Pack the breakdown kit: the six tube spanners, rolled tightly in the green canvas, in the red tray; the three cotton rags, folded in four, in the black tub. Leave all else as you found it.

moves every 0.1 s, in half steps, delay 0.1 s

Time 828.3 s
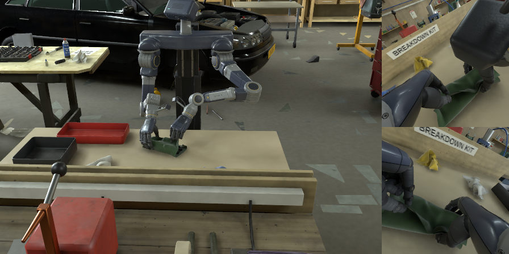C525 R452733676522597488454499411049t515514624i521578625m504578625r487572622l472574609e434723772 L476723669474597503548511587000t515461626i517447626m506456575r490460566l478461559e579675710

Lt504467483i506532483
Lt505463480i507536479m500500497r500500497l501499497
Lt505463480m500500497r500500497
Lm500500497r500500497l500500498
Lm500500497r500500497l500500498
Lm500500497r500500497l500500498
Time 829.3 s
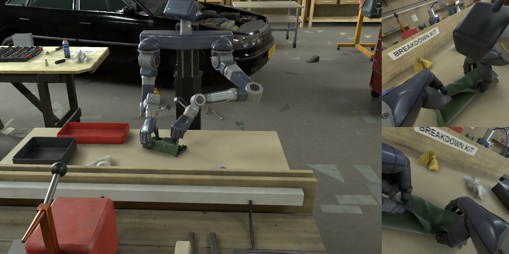C525 R452733676522597488454500411049t515514624i521578625m504578625r487572622l472574609e434723772 L477723670467594500548516586000t514460625i517449626m506456565r490459557l478459552e583679714

L508496512492502517500m500499498
L506498511494502516500r500498499
L505498510495502512500
L503498506496502507500
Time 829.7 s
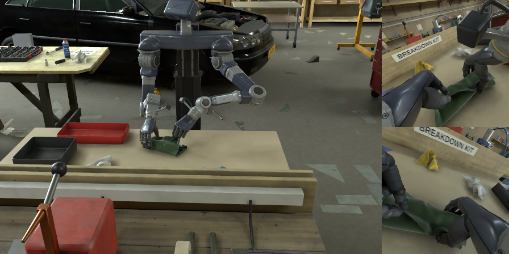C525 R452733676522597488454499411049t515514624i521578625m504578625r487572622l472574609e434723772 L478722672457590497547526584000t514460625i517449626m506455563r490458556l478458551e587685721

hold
hold
hold
hold
Rt498488500i500507500m500506500r500506500l501506500
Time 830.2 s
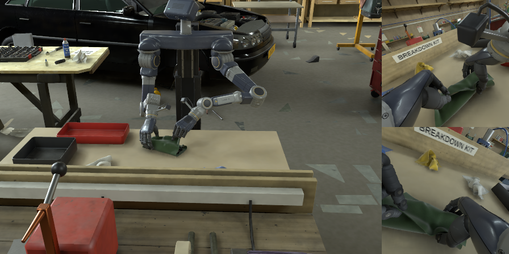C525 R452733676522597488454499411049t515514624i521578625m504578625r487572622l472574609e434723772 L478722672456589496547527584000t514460625i517449626m506455563r490457556l478458551e588685722

hold
Ri500505500r500506500l501505500
Rr500506500l500504500
Rr500505499l499504500
